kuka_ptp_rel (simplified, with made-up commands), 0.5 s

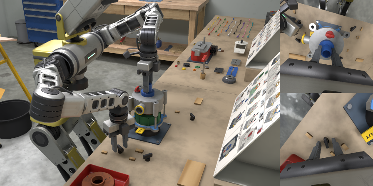R joints 104 62 -120 133 -98 73 -73, 316 -224 28, 0 0 -100, 59 80 0, 36. L joints 118 6 -99 91 -62 84 -104, 375 -49 207, 0 0 -100, 10 100 0, 31. Torso joints 344. Base. Camera 665 -1103 728, -26 85 -45, 96 29 0

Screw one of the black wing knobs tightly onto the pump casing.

R: GRIP(0.0)
L: PTP_REL {A1 -3.72, A2 -0.16, A3 -2.80, A4 2.72, A5 -4.02, A6 -4.29, A7 1.88}
L: GRIP(21.1)
